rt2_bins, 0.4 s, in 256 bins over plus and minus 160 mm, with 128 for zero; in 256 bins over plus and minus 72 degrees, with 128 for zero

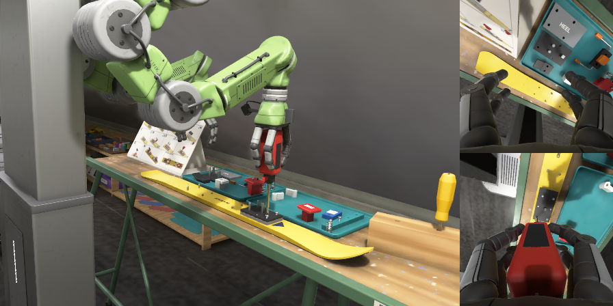R 356 -201 1031, 0 1 -100, 97 25 0, 35, tips 18 -25 146, 18 26 146, -18 26 146, -18 -24 146. L 468 251 1010, 0 0 -100, 49 -87 0, 94, tips 18 55 147, 18 -55 147, -18 -55 147, -18 55 147. Base. Camera -359 -856 1249, 65 73 -20, 75 -66 4

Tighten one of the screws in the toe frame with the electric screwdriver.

0 128 128 124 128 128 128 214 128 128 128 128 128 128 128 128 129 128 128 128 128 128 128 128 128 128 64 128 128 128 128 128 128 128 128 128 128 128 128 128 128 128
